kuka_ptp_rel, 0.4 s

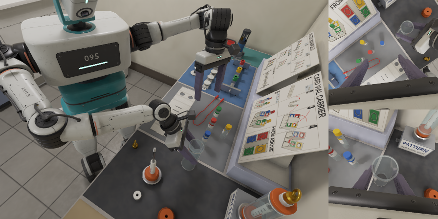R joints 83 -9 -93 73 -125 58 49, 534 229 904, 47 43 -77, 67 -74 0, 59. L joints 136 73 -109 115 -76 98 -138, 405 350 1077, 21 0 -98, 0 -100 0, 96. Torso joints 335. Base. Camera 712 -101 1514, -53 42 -74, 54 84 10

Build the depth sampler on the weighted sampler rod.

R: PTP_REL {A1 6.05, A2 2.08, A3 5.18, A4 3.34, A5 5.75, A6 5.53, A7 -2.27}
R: GRIP(49.1)
L: PTP_REL {A1 0.02, A2 -0.03, A3 0.01, A4 0.02, A5 0.02, A6 0.01, A7 0.05}
